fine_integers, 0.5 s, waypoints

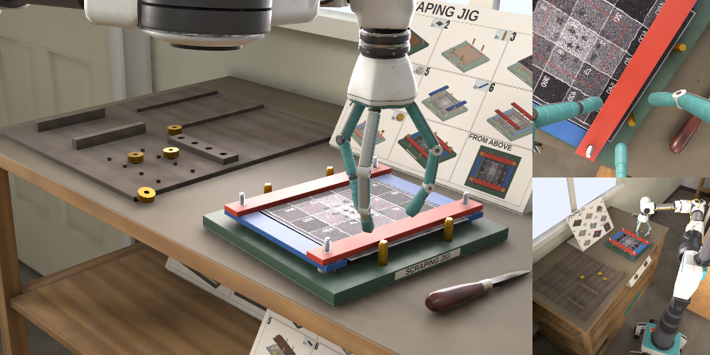R 389 -586 84, 2 0 -100, -36 -93 0, 65, tips 0 -31 200, 36 22 199, -37 21 199. Base. Camera -529 -984 508, 80 49 -36, 52 -85 0
38862,-58563,8364,30884,-5743,349,6461,0,-3133,19972,3648,2160,19908,-3681,2101,19942,0,0,0

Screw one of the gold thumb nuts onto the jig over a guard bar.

39036,-56098,9931,31226,-3156,211,5089,0,-2833,19972,2748,1560,19908,-2681,1601,19942,-35,41,-9
